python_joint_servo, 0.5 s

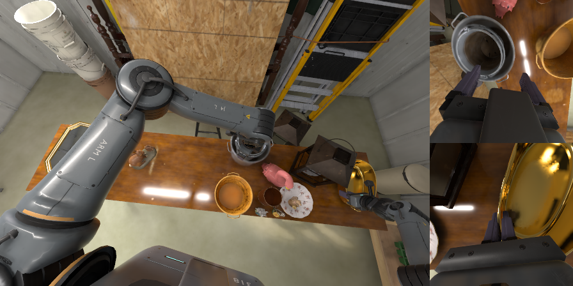R joints 31 57 -56 36 -42 12 -140, 437 -654 805, 34 8 -94, 34 -94 4, 9. L joints 96 -3 -116 85 -61 1 68, 468 -67 1019, 13 -5 -99, -93 35 -14, 89. Torso joints 557. Base. Camera 214 15 1665, 35 10 -93, 26 -96 0
right.servo_j([0.540, 1.001, -0.969, 0.633, -0.728, 0.216, -2.448])
right.gripper.move(0.009)
left.servo_j([1.670, -0.051, -2.021, 1.487, -1.071, 0.009, 1.189])
left.gripper.move(0.089)
torso.move(0.557)
base.move(0.000, 0.000, 0.000)

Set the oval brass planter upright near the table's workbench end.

right.servo_j([0.523, 1.009, -0.957, 0.653, -0.710, 0.211, -2.442])
right.gripper.move(0.026)
left.servo_j([1.670, -0.049, -2.021, 1.488, -1.072, 0.008, 1.189])
left.gripper.move(0.024)
